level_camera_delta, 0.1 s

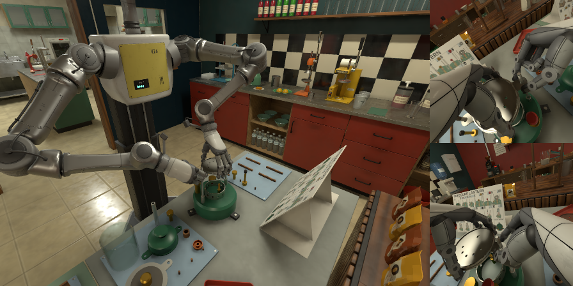R -51 479 627, 51 64 58, 75 1 -67, 8, tips 16 33 134, 18 66 136, 7 47 74, -10 44 66. L -21 487 682, -19 98 1, -68 -14 72, 101, tips 10 0 135, 32 -115 129, 8 -120 131, -23 -117 125. Base. Camera 700, 0 48 88, 100 0 0

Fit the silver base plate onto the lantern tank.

R499523501500500500492t501511497i502486495m500500497r500501497 L500522500500500500485t501489501i500504502m500501500r501505502 B500500500
